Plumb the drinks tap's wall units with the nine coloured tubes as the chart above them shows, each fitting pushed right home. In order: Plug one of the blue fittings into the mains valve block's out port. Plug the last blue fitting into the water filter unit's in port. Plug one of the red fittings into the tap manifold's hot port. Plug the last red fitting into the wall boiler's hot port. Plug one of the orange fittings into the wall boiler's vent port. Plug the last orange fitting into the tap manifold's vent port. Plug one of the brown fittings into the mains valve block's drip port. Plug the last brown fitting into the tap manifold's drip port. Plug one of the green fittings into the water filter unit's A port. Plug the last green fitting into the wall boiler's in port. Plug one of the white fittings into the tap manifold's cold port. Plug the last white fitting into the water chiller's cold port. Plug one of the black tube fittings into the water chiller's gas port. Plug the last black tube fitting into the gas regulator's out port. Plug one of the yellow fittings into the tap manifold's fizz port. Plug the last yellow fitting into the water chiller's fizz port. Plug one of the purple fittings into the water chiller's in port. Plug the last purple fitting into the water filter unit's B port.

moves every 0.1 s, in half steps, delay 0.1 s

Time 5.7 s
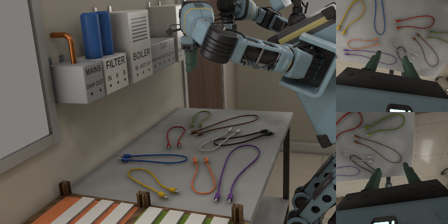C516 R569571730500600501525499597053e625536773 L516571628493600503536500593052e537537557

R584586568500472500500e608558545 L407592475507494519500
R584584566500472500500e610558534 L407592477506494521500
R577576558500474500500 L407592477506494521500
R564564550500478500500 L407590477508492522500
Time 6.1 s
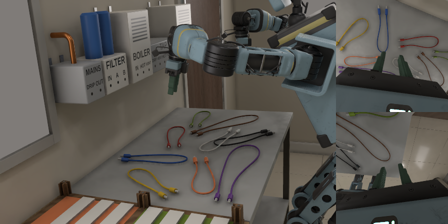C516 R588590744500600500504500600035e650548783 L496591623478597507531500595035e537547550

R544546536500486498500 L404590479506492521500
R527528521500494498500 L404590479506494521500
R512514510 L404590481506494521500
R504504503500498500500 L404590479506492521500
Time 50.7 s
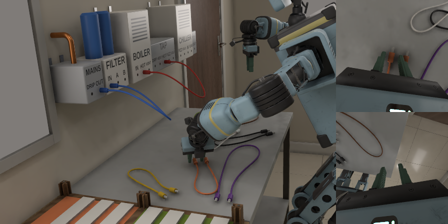C516 R597599751500600500494500600035e666555784 L516649598493579560599500513035e566569515

L500506500
hold
hold
L500500500500500500466
hold
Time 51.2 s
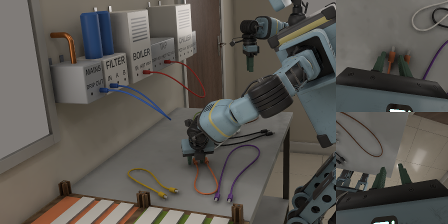C516 R597599751500600500494500600035e666555784 L516650598492579560599500513035e565570516

hold
hold
hold
hold
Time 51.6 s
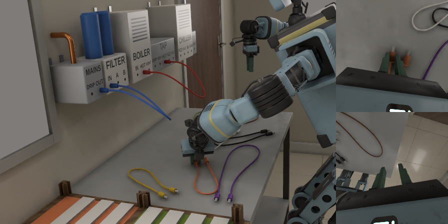C516 R597599751500600500494500600035e666555784 L516650598492579560599500513015e565570516

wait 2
L500482498
L498460498500498500500
L494428497498490500500
L491400496496480499500
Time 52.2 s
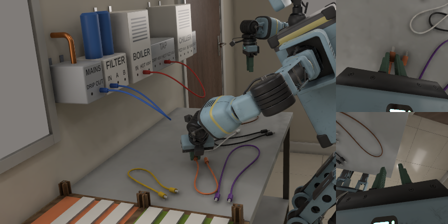C516 R597599751500600500494500600035e666555784 L515644598491580560599500514015e567569515

L486386498496472499500
L484382501494468497500
L481382503494466497500
L481382505494466497500
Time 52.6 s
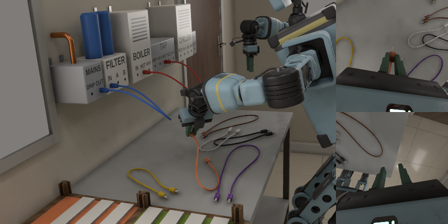C516 R597599751500600500494500600035e666555784 L512616598478582552592500538015e573563511

L484382507494466497500
L486380508497466495500
L490380510497464495500
L491384517495464495500
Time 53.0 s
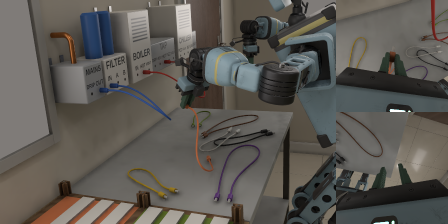C516 R597599751500600500494500600035e666555784 L509593599469584544581500559015e570561512

L489398541495466495500
L486416569497466495500
L481442594497466495500
L477466608497466495500
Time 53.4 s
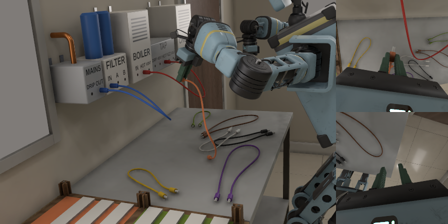C516 R597598751500600500494500600035e666555784 L507572609462587531563500578015e554558524

L472482613497466495500
Re500500502 L465490608497468495500e453416603
L447500584498478498500e474426581
L433504557500488500500e481464564
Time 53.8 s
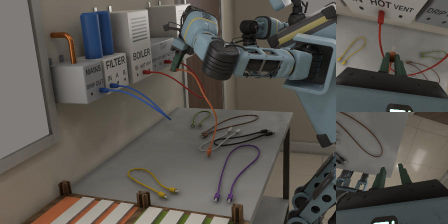C516 R597598751500600500494500600035e666555784 L500567632459589519543500590015e537548550

Re500498500 L443512533500496498500e484500544
L463506516e493504519
L483504505
hold
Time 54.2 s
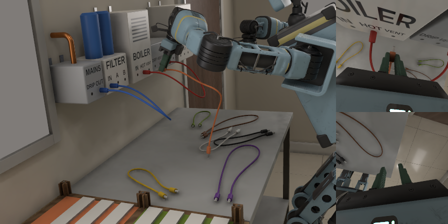C516 R597599751500600500494500600035e666555784 L489569640459590518539500592015e533544560

hold
hold
hold
hold
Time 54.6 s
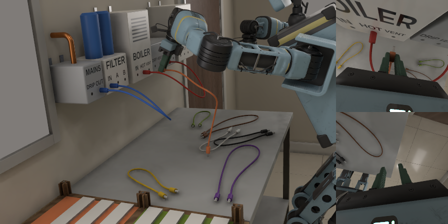C516 R597599751500600500494500600035e666555784 L489569639459589518540500592015e533544560

hold
hold
hold
hold
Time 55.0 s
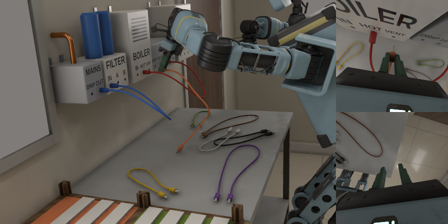C516 R597599751500600500494500600035e666555784 L489569639459589518540500592015e533544560

hold
hold
L486496500
L472494497500498500500
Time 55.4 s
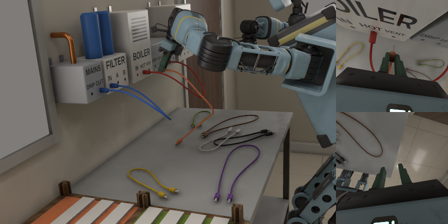C516 R597599751500600500494500600035e666555784 L488569639459589518539500592015e533544561

L471496501
L479498506
L484500507
L487500506
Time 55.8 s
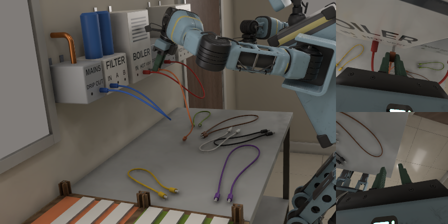C516 R597599751500600500494500600035e666555784 L483569640459589518539500592015e532544563

L491500505
hold
hold
L489500502
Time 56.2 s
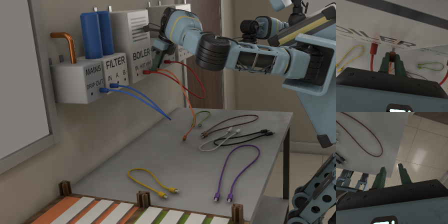C516 R597598751500600500494500600035e666555784 L482569641459590517539500592015e532544564

L483500505
L478500508
L480500509
L476500508
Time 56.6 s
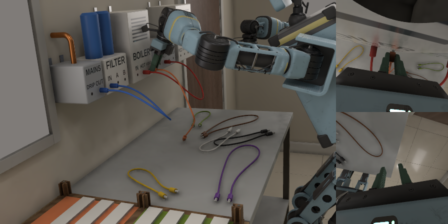C516 R597598751500600500494500600035e666555784 L480569641460590517539500592015e532544566

L474500510
hold
hold
hold
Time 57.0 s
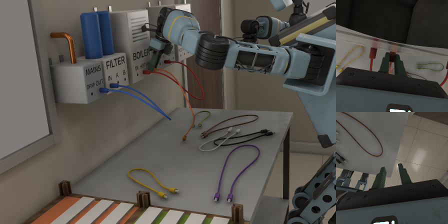C516 R597598751500600500494500600035e666555784 L479568642461590517539500592015e531544568

L491500503
L502500498
L504498499
hold
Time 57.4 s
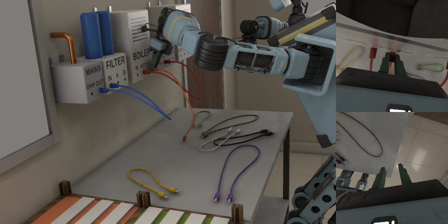C516 R597599751500600500494500600035e666555784 L479569642459590517539500592015e532544566

hold
L500498500500500500520
L500498500
hold
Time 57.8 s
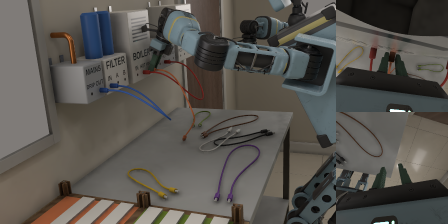C516 R597598751500600500494500600035e666555784 L479568642459589517539500592033e532544566

hold
hold
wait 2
L513488496
L530476489
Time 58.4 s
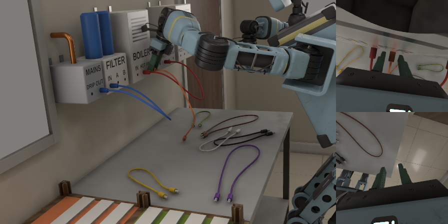C516 R597599751500600500494500600035e666555784 L479568642459589517539500592035e532544566

L558462482e513480470
L587458479e519474461
L610472485500502500500e518478465
L625498496496506497500
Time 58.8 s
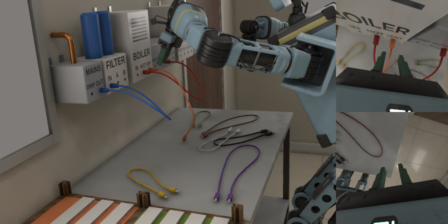C516 R597599751500600500494500600035e666555784 L492561638458589518539500592035e534540560

L630510501493512493500
L630518503490518488500
L627530504486522485500e501488508
L625544506484526485500
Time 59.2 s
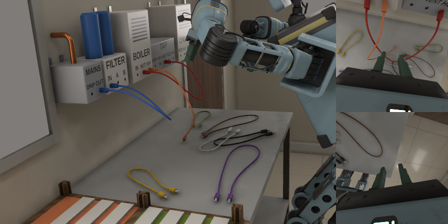C516 R597599751500600500494500600035e666555784 L523563637465592517548503587035e536538557

L613566506482528487500
L596586507482528487500
L576604507482528487500
L558616506482528489500e481538539
